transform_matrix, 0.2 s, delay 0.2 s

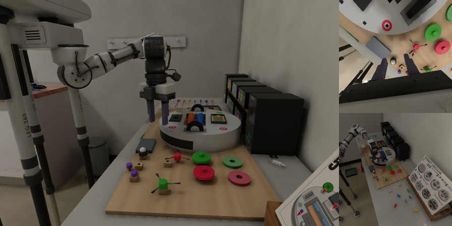R 591 -111 137, 1 0 -100, 88 -47 0, 46. Base. Camera 720 -696 339, -15 95 -29, 99 15 -2
matrix: 0.470 0.882 0.006 0.591 0.882 -0.471 0.004 -0.111 0.006 0.004 -1.000 0.137; gripper: 0.046
base: 0.000 0.000 0.000

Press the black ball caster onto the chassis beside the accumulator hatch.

matrix: 0.522 0.853 0.002 0.545 0.853 -0.522 -0.001 -0.150 0.000 0.003 -1.000 0.090
